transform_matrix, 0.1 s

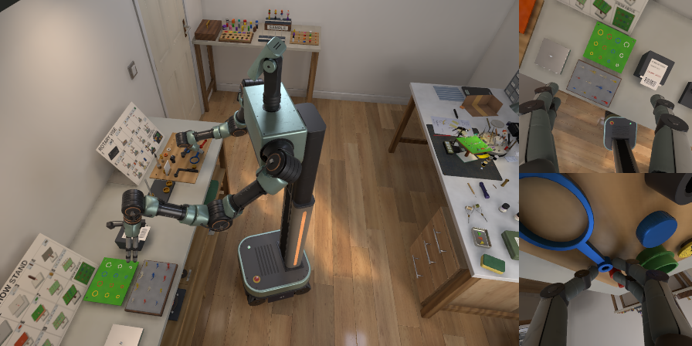R 360 -514 29, -32 -47 -82, 61 -77 20, 19, tips 0 -19 146, 12 17 147, -12 18 147. L 654 238 323, 29 0 -96, 0 -100 0, 126, tips 0 75 145, 12 -74 147, -12 -74 147. Base. Camera 324 923 1384, -16 -64 -75, -97 24 0
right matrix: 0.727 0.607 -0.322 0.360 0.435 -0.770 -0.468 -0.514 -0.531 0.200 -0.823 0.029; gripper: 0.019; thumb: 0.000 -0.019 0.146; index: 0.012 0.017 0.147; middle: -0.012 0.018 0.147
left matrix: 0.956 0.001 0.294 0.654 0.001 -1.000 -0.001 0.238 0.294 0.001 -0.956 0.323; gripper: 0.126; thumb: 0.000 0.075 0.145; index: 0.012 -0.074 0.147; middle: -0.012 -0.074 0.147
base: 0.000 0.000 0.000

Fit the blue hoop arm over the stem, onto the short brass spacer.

right matrix: 0.728 0.606 -0.320 0.359 0.434 -0.769 -0.469 -0.515 -0.531 0.202 -0.823 0.028; gripper: 0.000; thumb: 0.000 -0.003 0.139; index: 0.012 0.005 0.142; middle: -0.012 0.006 0.142
left matrix: 0.956 0.001 0.294 0.654 0.001 -1.000 0.001 0.237 0.294 0.000 -0.956 0.324
